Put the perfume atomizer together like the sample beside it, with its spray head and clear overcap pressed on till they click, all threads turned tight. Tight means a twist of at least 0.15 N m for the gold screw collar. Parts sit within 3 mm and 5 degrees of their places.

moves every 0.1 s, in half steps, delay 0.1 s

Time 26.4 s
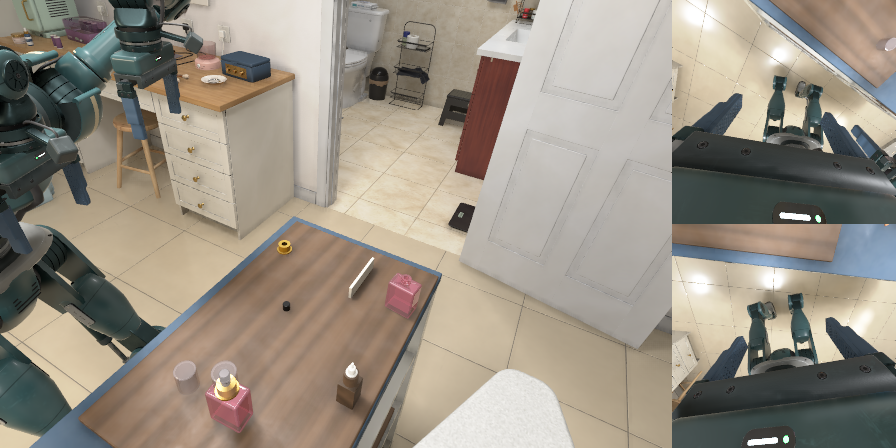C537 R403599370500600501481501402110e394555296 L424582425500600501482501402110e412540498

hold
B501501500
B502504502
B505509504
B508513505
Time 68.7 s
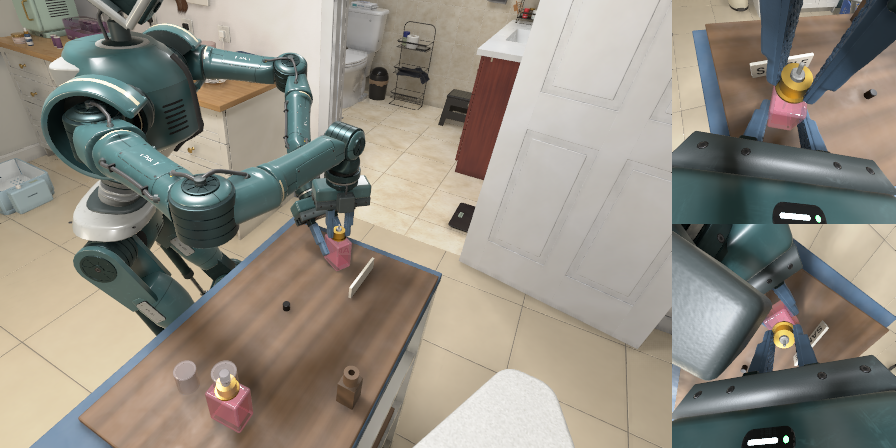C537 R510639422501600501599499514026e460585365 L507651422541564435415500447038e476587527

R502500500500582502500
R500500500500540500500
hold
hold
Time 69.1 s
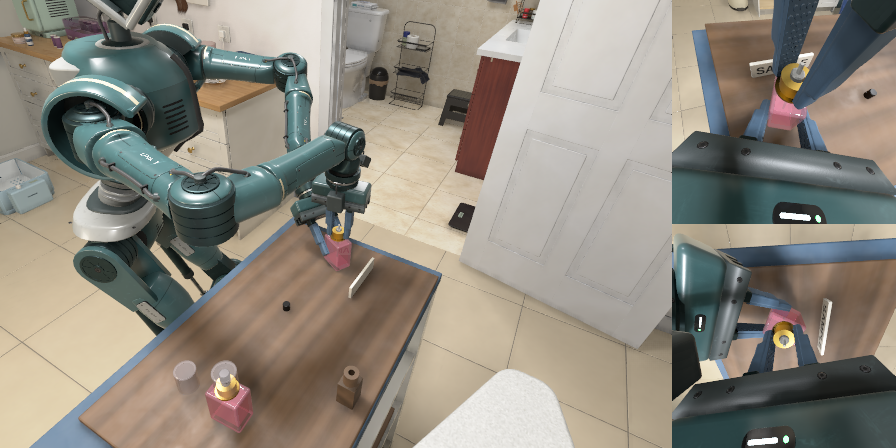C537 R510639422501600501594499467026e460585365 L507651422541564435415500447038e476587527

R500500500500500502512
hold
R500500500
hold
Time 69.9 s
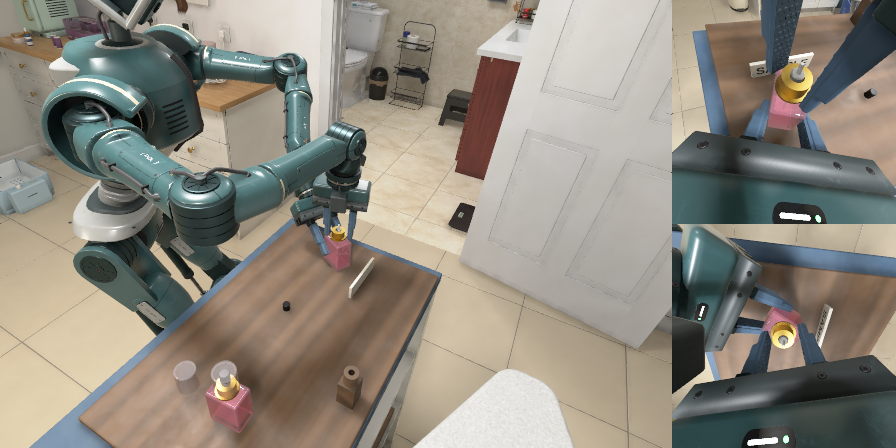C537 R510639422500600501600500500038e460585365 L507651422541563435415500447038e476587527

R500500500500394498500
R500500500500394498500
R500500500500396500500
R500500500500394500500e502494502
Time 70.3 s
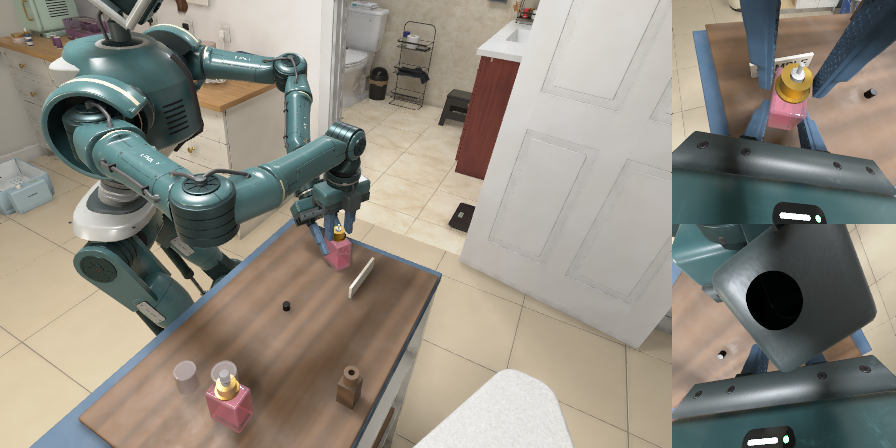C537 R510639422500600500576499565038e460585365 L507651423541564435415500447038e476587527

R500500500500394500500
R500498500500396500500
R500500500500394500500
R500500500502394500500
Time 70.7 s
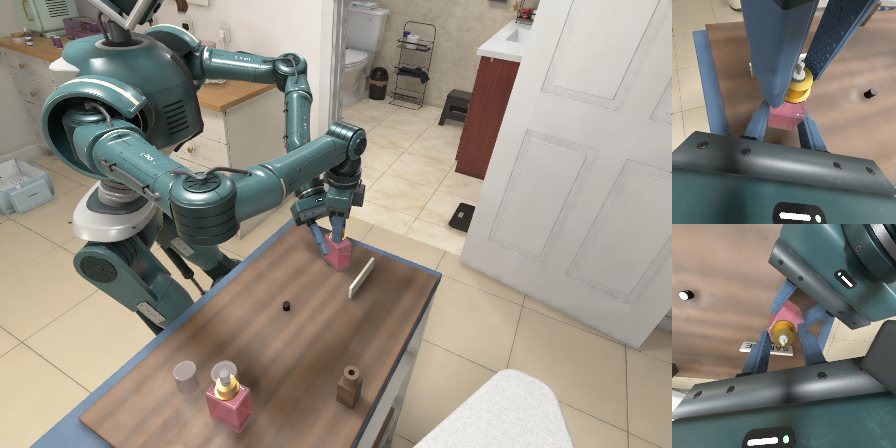C537 R510639422500600500507500600038e460585365 L507651423541563435415500447038e476587527

R500500500502394500500
R500500500500394498500e500496500
R500500500500394498500
R500500500500394500500
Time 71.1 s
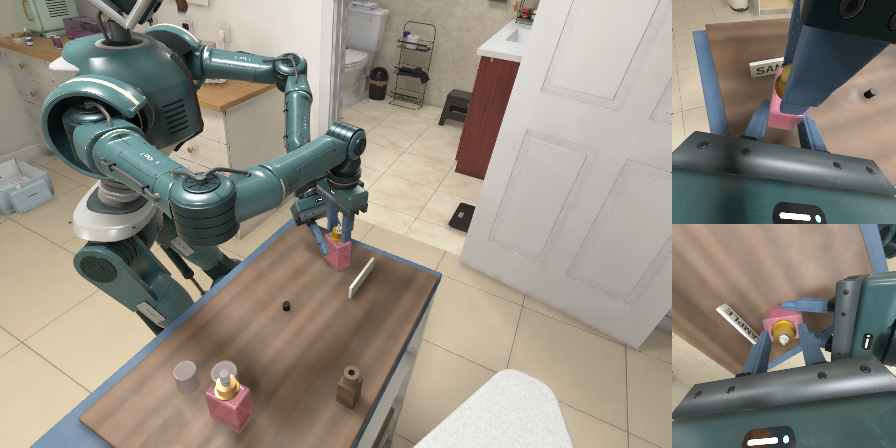C537 R510639422501600500433500574038e460585365 L507651423541563435415500447038e476587527

R500502500500394500500
R500500500500396500500
R500498500500396500500
R500500500500396500500e502494502
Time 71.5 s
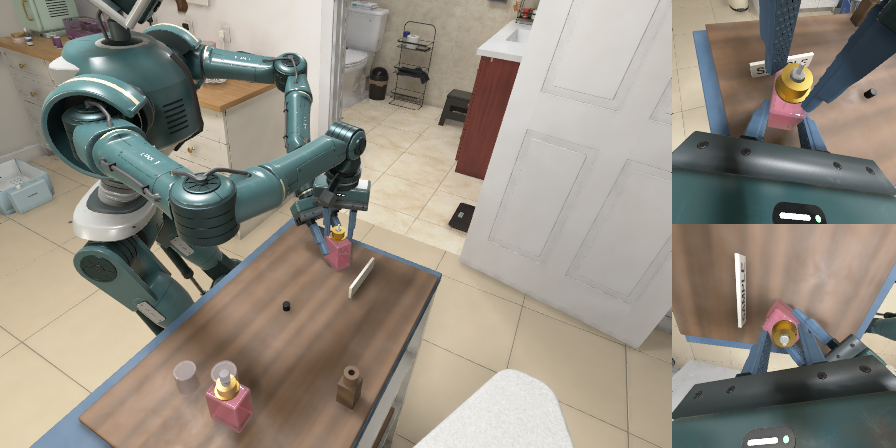C537 R510639422500600500400500503038e460585365 L507651423541563435415500447038e476587527

R500500500500394500500
R500500500502394500500
R500500500502394500500
R500500500500394500500
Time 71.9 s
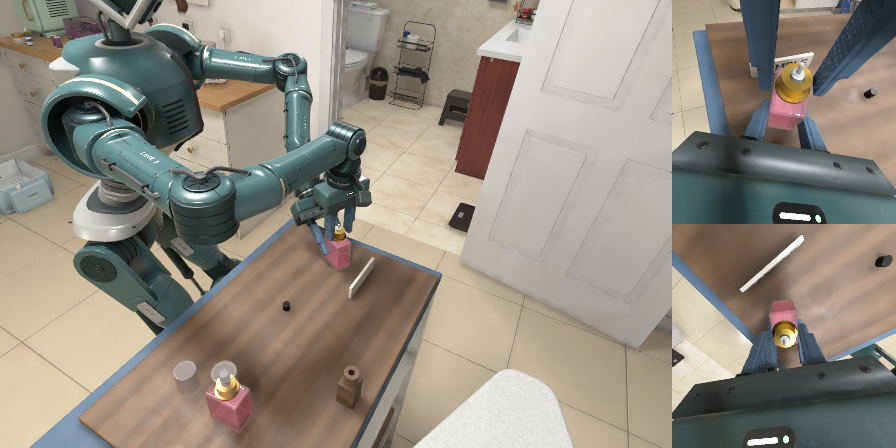C537 R510639422500600501429501430038e460584365 L507651423541563435415500447038e476587527

R500500500500394500500
R500500500500396500500
R500500500500396498500e502494502
R500500500500394498500
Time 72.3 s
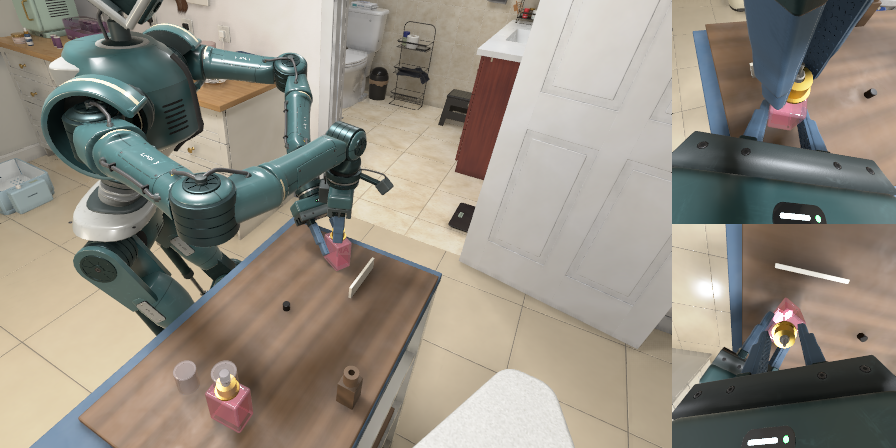C537 R510639422500600500501500400038e460585365 L507651423541563435415500447038e476587527

R500500500500400500500
R500500500500440500500
R500500500500478500500
hold
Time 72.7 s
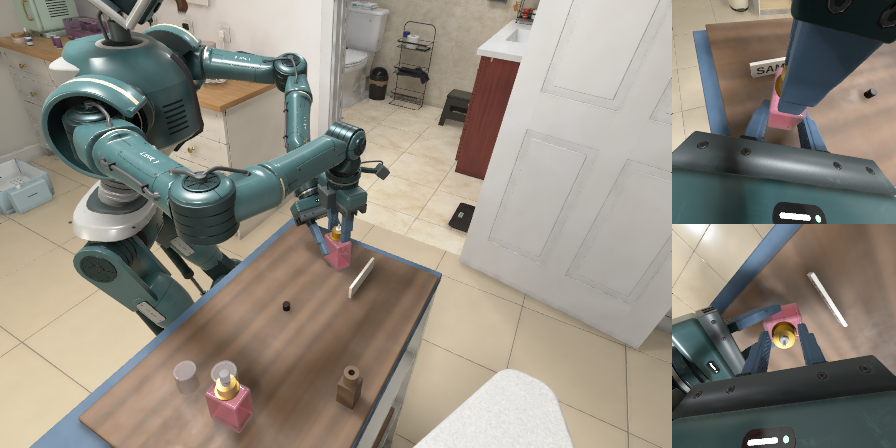C537 R510639422501600500555500417038e460584365 L507651423541563435415500447038e476587527

hold
R500500500500502500462
hold
hold
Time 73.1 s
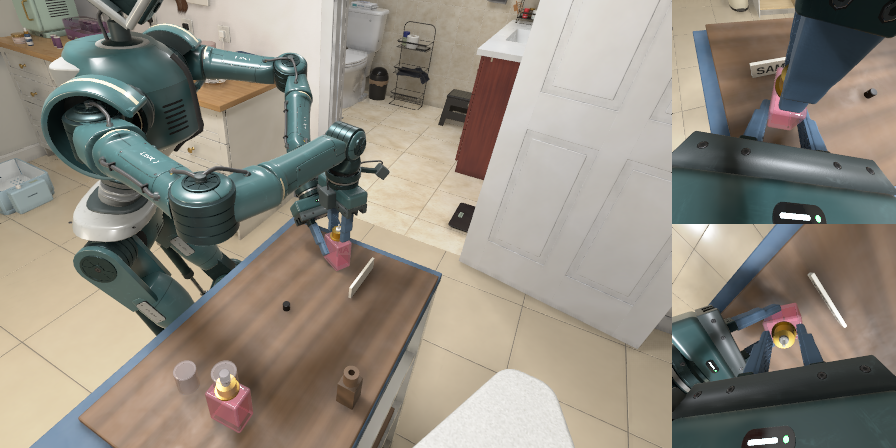C537 R510639422500600500555500417030e460584365 L507651423541563435415500447038e476587527

hold
R500500500500506500500
R500502500500544500500
R500502500500582500500
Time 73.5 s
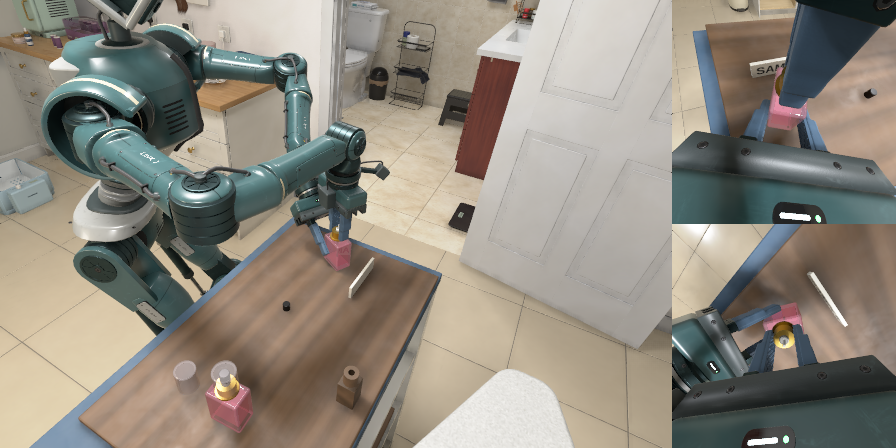C537 R510639422500600501550500413026e460584365 L507651423541563435415500447038e476587527

R500504500500600500500
R500506500500602500500e502496502
R500506500498604502500
R500508500498604502500
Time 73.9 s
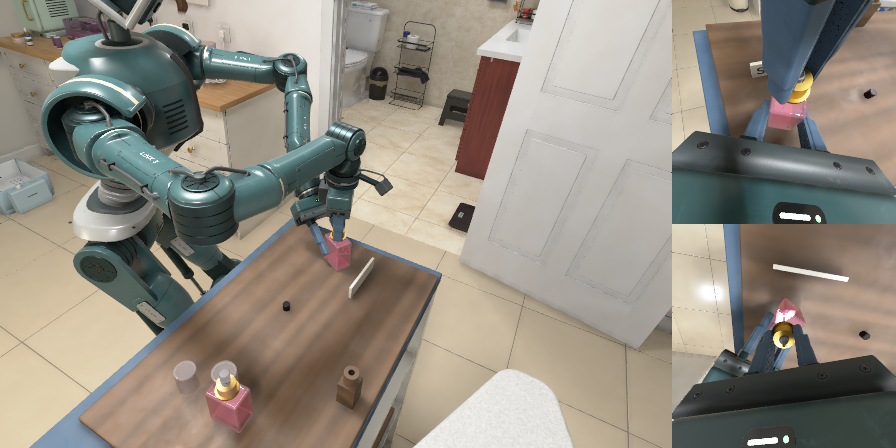C537 R510639422500600501468501405026e460584365 L507651423541563434415500447038e476587527

R500508500500604500500
R498510500500602500500
R500510502500604500500
R500512502498604502500
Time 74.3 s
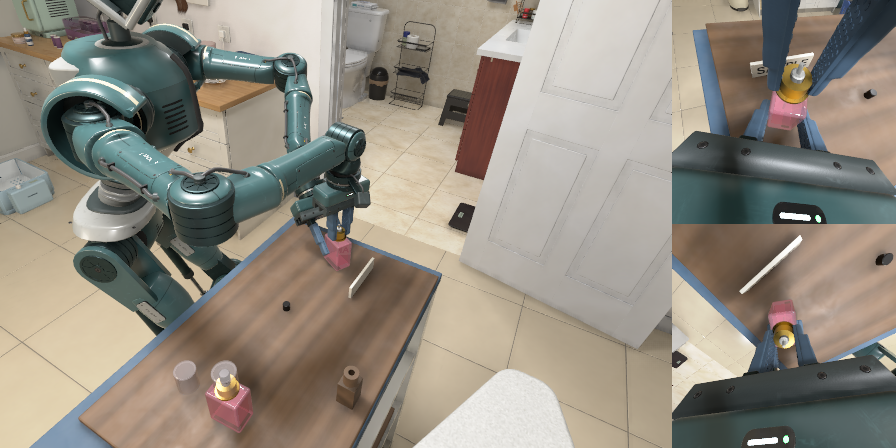C537 R510640422501600501410501457026e460585365 L507651423541564435416499446038e476587527

R500514502500602502500
R500514502500604500500e500502500
R500516502500604500500
R500516502500604500500
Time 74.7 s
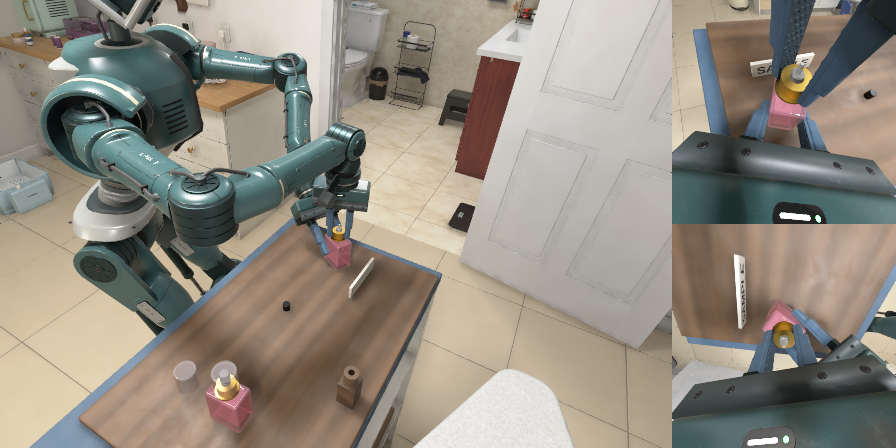C537 R510640422501600500406500533026e460585365 L507651423541564435416499446038e476587527

R500518502500604500500
R502520502500604502500
R502520500500602502500e500504500
R502522500500604500500e500502500
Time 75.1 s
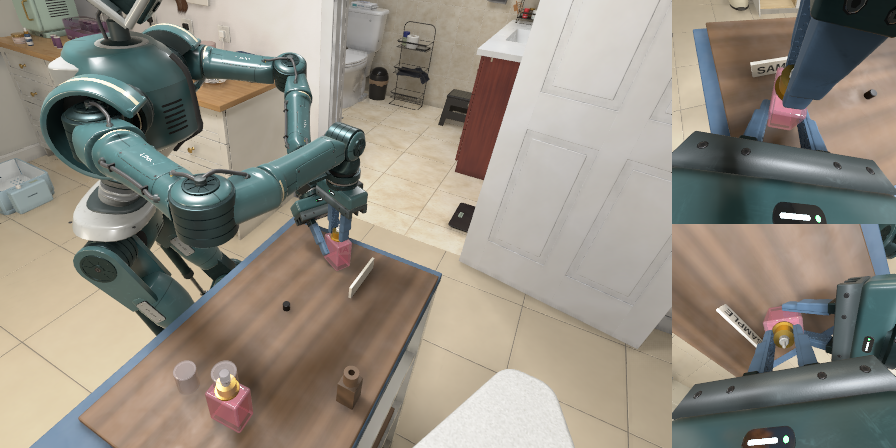C537 R510640422500600500457500590026e460585365 L507651423541564435416499446038e476587527

R502522500500604500500
R502524500500602502500
R502524500500604502500
R502524498500604500500
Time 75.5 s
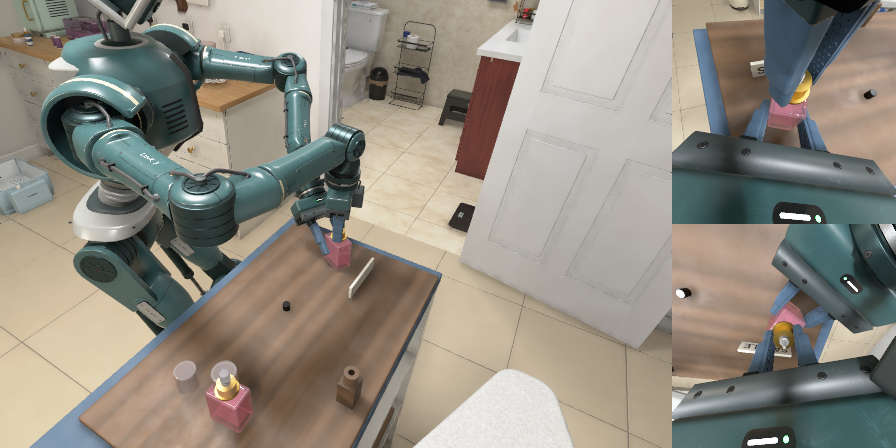C537 R510640422500600500524500597026e460585365 L507651423541564435416499446038e476587527

R502524498500604500500
R502526498500606502500
R502528498500604502500
R500528500500606502500e498508498
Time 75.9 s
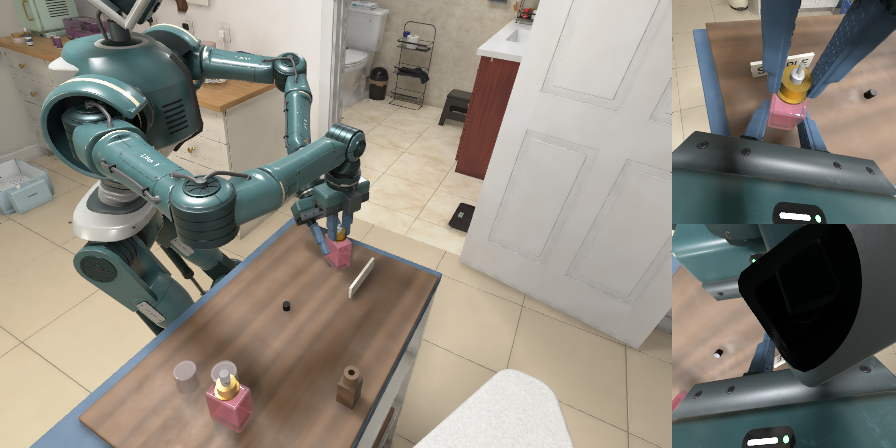C537 R510640422501600500585499553026e460586365 L507651423540564434415499447038e476587527

R500530500500610500500e498508498
R500532502500602500500e498510498
R500532504502564502500
R500532504502524500500
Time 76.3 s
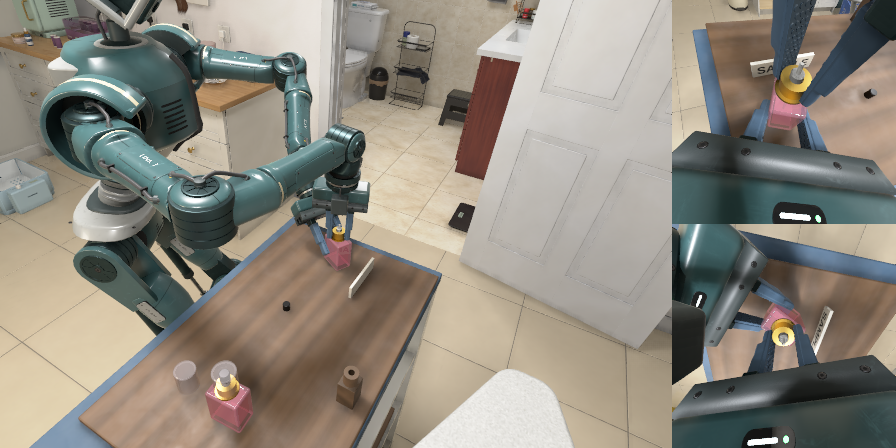C537 R510640421500600500598500481027e460586365 L507651423541564434415499447038e476587527

R500532504500508500500
hold
hold
R500522504
R500514504
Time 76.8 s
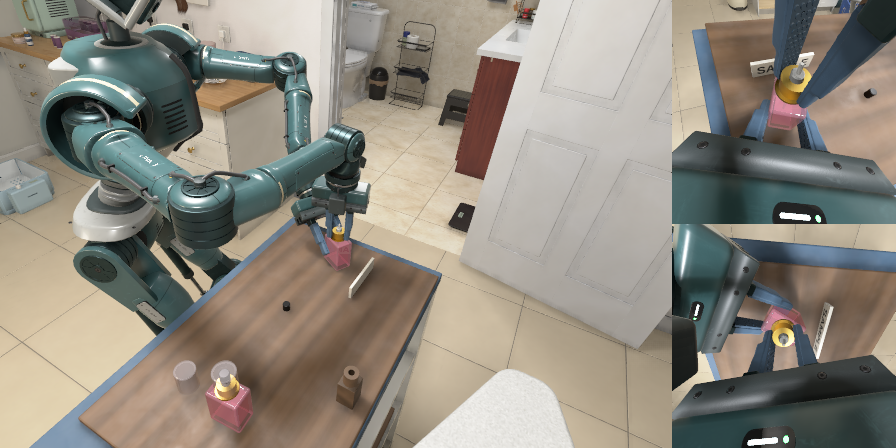C537 R510640421501600500598499479026e460586365 L507651423540564434415499447038e476586527

R500508504
R500500504502502502516 L500500498500500498519
hold
R502500502500500500500
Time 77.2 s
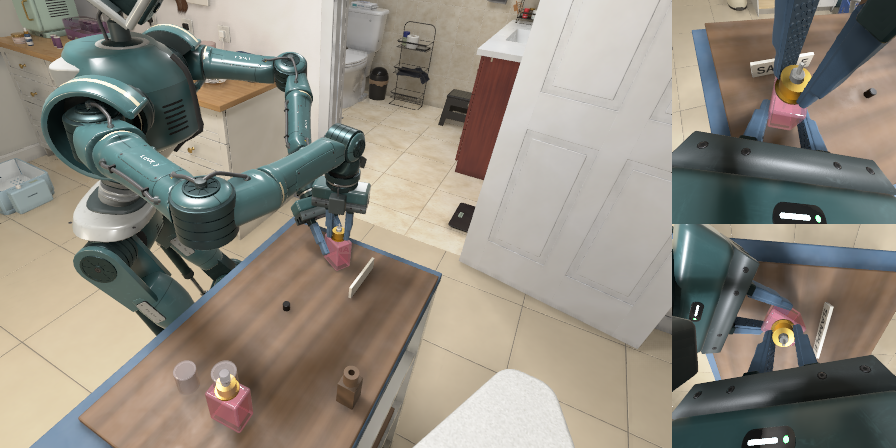C537 R510640422500600500598500478026e460586365 L507651423540564434415499448039e476586527

R500500500500500500500
hold
hold
hold
R500484500 L495492510
